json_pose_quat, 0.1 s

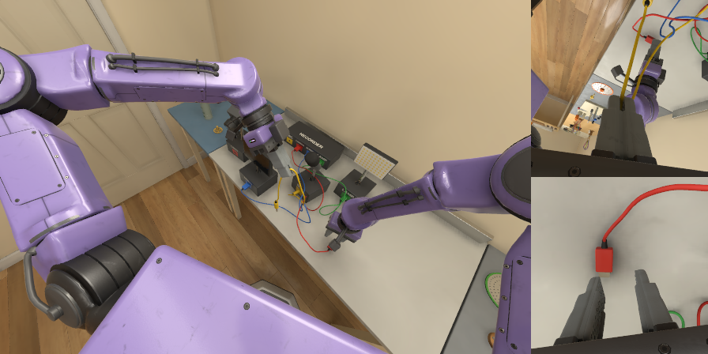R 407 -117 54, 1 4 -100, 14 99 4, 34. L 385 86 362, -23 -61 -76, 97 -17 -16, 3. Base. Camera 117 29 710, 54 22 -81, 38 -92 0
{"right": {"position": [0.407, -0.117, 0.054], "rotation": [0.005, 0.071, 0.997, 0.022], "gripper": 0.034}, "left": {"position": [0.385, 0.086, 0.362], "rotation": [0.160, 0.702, 0.624, -0.305], "gripper": 0.003}, "base": [0.000, 0.000, 0.000]}

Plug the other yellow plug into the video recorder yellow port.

{"right": {"position": [0.406, -0.097, 0.069], "rotation": [0.029, -0.013, 0.996, 0.079], "gripper": 0.040}, "left": {"position": [0.385, 0.085, 0.362], "gripper": 0.000}}
